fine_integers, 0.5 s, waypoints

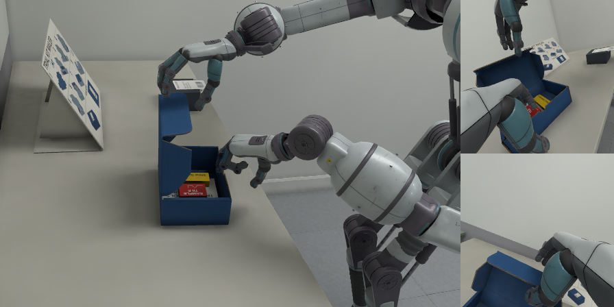R 735 95 272, 35 23 -91, 93 3 37, 68, tips 21 14 154, 30 102 155, 6 102 155. L 592 157 92, 12 -29 -95, -91 35 -22, 48, tips 21 -11 153, 21 -104 154, 9 -54 94. Base. Camera 819 1204 772, -16 -85 -50, -99 13 10
73482,9470,27202,20126,21784,6331,6750,2136,1423,15368,2954,10196,15455,566,10230,15455,59156,15735,9156,16833,-25333,4800,4759,2132,-1149,15329,2147,-10447,15446,864,-5447,9353,0,0,0

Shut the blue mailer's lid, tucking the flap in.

74818,10334,26600,21029,21647,2810,8682,2139,416,15366,2954,11122,15453,567,11163,15456,58731,15067,8607,10714,-31734,5084,4769,2138,-1160,15329,2166,-10443,15445,864,-5436,9368,11,-39,0
